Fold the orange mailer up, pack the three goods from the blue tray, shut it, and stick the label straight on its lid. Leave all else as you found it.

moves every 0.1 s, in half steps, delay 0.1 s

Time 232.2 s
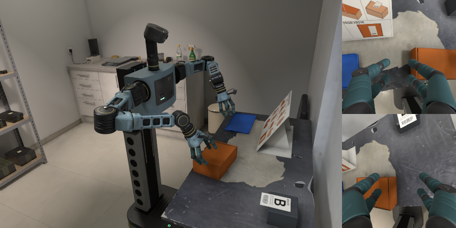C524 R537661484558581509441549435069t519459631i519544631m481543631r481458631e431601470 L578657590529590467444488418034t518525631i519475631m481474631r481525632e557601684

R589518409563548465500t500512500i500489500m500488500r500511500e546516493
R589520409561548465500t500512500i500489500m500488500r500512500e554524494
R588520406561548465500t500511500i500488500m500488500r500512500
R590520407561548465500t500505500i500488500m500495500r500506500
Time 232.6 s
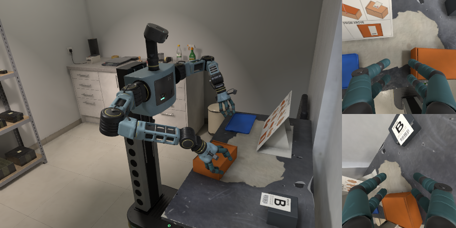C524 R551663471573566517440574469045t519472631i519533632m481531631r481469632e439604469 L578657590529590467444488418034t518525631i519475631m481474631r481525632e557601685

R589520409561550465500t500504500i500494500m500495500r500506500
R585522416559546466500i500498499r500503499
R559518439543536476500t500507498i500492497m500490497r500511497
Rt500501500i500498500m500499500r500502500
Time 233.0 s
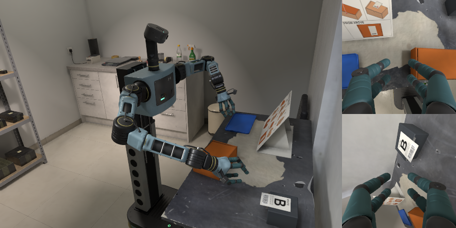C524 R566666457587546516452587511032t519477631i519525631m481525631r481476631e450617471 L578657590529590467444488418034t518525631i519475631m481474631r481525632e557601685

Rm500499500
Rr500497501
hold
hold
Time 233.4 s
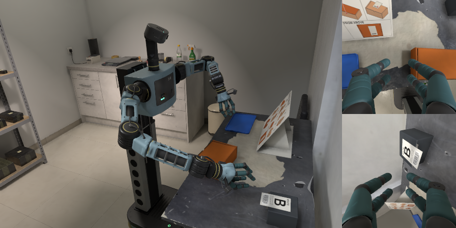C524 R568667454590541514457588519029t519478631i519523631m481522631r481478631e450619472 L577657590529590467444488418034t518525631i519475631m481474631r481525632e557601685

hold
R500532500
R502566501501498498500
R503594503
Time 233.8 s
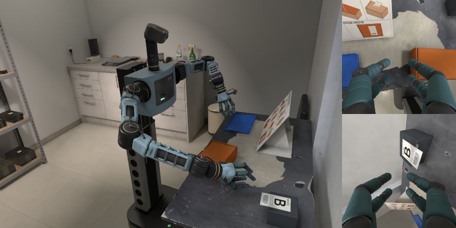C524 R568669454590541513457588519029t519478631i519523631m481522631r481477631e452622473 L578657590529590467444488418034t518525631i519475631m481474631r481525632e557601685

R506598502
R515580505500498500500
R525558506
R535536509
